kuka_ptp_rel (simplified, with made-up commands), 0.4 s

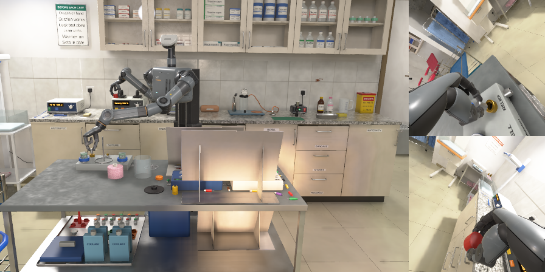R joints -36 23 77 128 44 -95 15, 87 -678 292, 0 0 -100, 45 -90 0, 32, tips 17 21 123, 26 70 125, 6 69 124, -14 43 57. L joints 55 15 -47 50 35 -47 2, 760 73 93, 12 19 -97, -82 57 1, 2, tips 16 -33 123, 25 -59 125, 6 -45 63, -14 -42 56. Torso joints 768. Base. Camera 1747 1869 656, -72 -65 -24, -67 74 2

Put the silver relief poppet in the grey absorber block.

R: PTP_REL {A1 0.02, A2 0.07, A3 -0.10, A4 -0.06, A5 -0.07, A6 0.01, A7 0.05}
R: GRIP(17.7)
L: PTP_REL {A1 -1.18, A2 -1.00, A3 -0.75, A4 -0.94, A5 -1.80, A6 2.01, A7 1.13}
L: GRIP(0.0)
